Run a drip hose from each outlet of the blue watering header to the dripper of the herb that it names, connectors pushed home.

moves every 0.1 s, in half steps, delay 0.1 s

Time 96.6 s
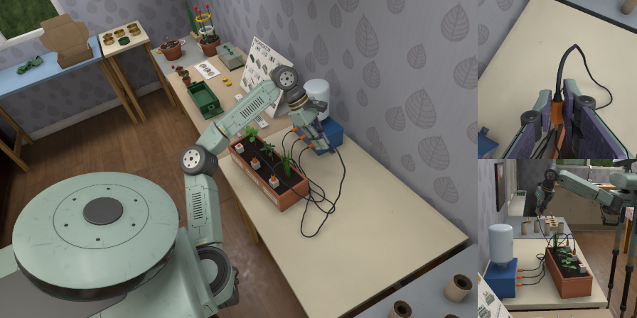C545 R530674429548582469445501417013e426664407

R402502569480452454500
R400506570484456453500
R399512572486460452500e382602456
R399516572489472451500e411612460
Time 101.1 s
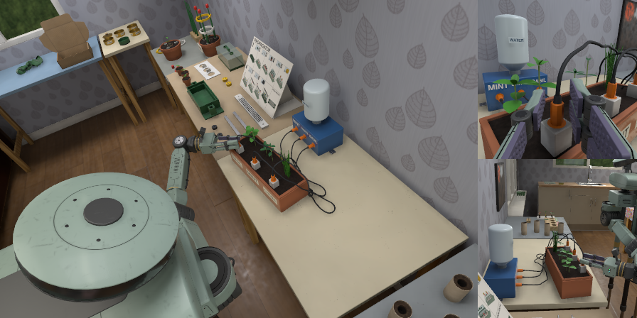C545 R455711482599498487487498401028e400719400

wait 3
Re509512502
Re516520504
Re518520503
R500500500500500500512e516518504
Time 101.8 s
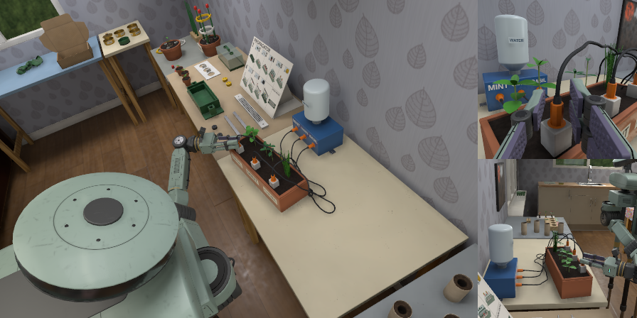C545 R454711482599498487487498401028e403722401

R492500500
R480498502
R468492505
R457492505
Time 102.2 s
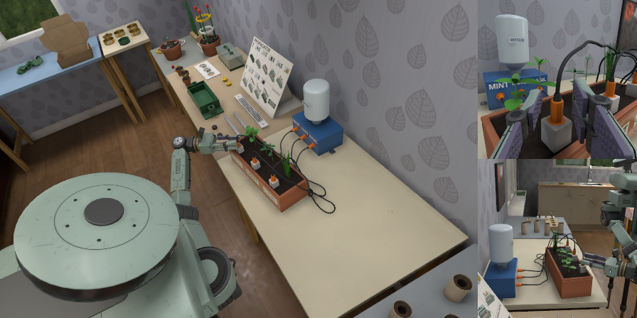C545 R452710482599498487487498401040e404721402

R452492506
R446492508
R450492507
R461494503
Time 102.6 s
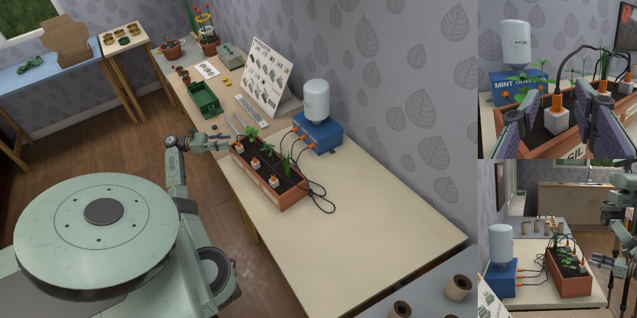C545 R441709484599497487487498401040e407710406

R477496501501498502500
Re506482506
hold
hold
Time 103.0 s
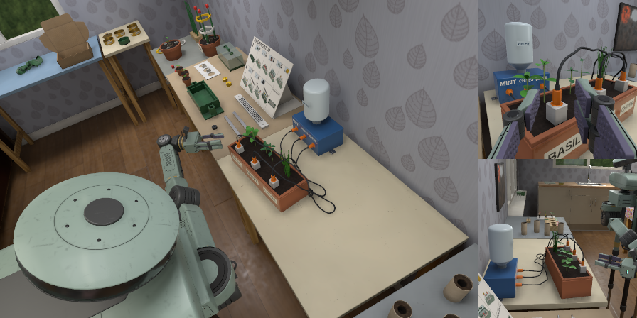C545 R437708484599498488488498401040e410704408

R500502500500500500500
hold
hold
hold
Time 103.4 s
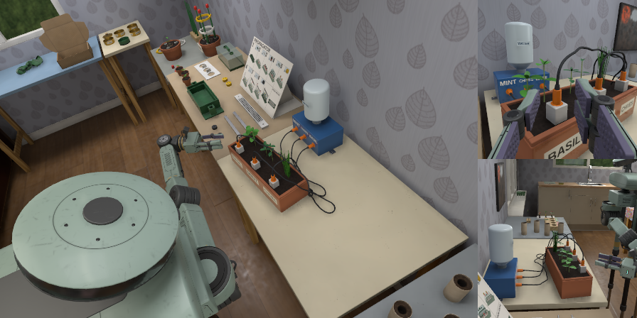C545 R437708484599498488488498401040e410704408

hold
hold
hold
hold
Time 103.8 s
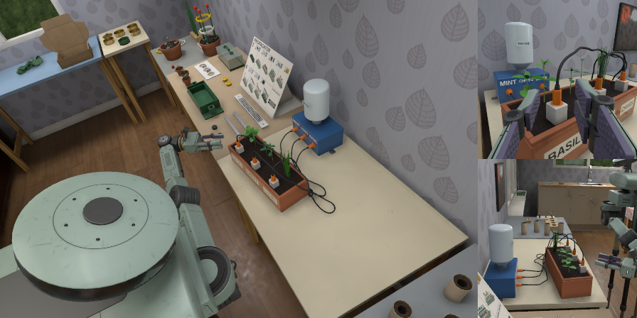C545 R437708484599498488488498401040e410704408

hold
hold
hold
hold
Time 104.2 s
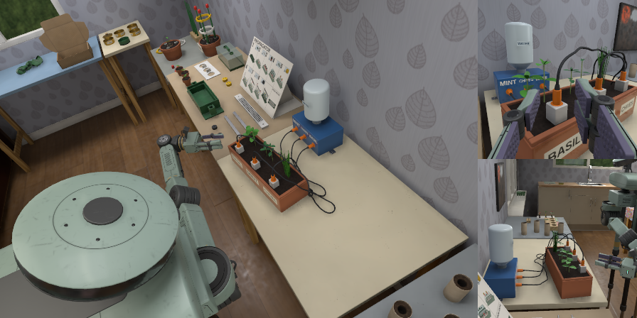C545 R437708484599498488488498401040e410704408

done
